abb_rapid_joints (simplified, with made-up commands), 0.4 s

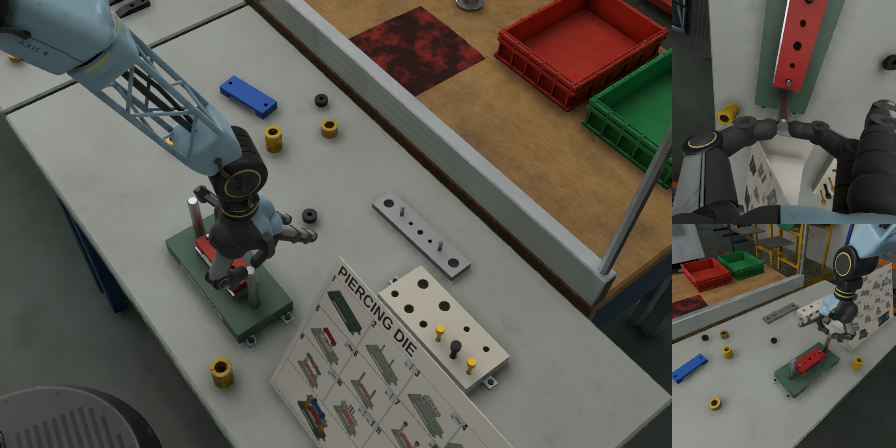R joints 18 29 9 124 -10 27 -23, 576 -98 995, 0 -1 -100, 93 37 0, 13, tips 0 -20 154, 30 116 164, 0 16 156, -30 119 162. Torso joints 607. Base. Camera 389 -820 2118, 26 54 -80, 90 -43 0
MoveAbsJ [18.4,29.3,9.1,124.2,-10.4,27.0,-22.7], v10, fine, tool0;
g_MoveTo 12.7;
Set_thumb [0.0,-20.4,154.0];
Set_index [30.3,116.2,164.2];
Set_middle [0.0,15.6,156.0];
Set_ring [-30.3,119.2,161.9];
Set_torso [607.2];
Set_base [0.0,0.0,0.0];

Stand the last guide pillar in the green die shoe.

MoveAbsJ [20.0,28.6,11.0,124.4,-11.5,28.0,-21.7], v20, fine, tool0;
g_MoveTo 6.8;
Set_thumb [0.0,-18.7,155.3];
Set_index [30.3,118.1,162.3];
Set_middle [0.0,12.6,157.3];
Set_ring [-30.3,120.9,160.5];
